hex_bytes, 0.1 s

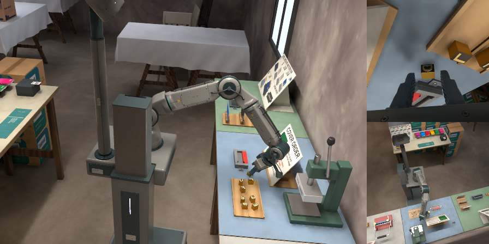R 409 1061 1387, -27 87 42, -84 0 -54, 38. Base. Camera 1107, 3 50 86, 100 -6 0

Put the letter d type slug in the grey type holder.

7F87FD82A800800800A78800800800
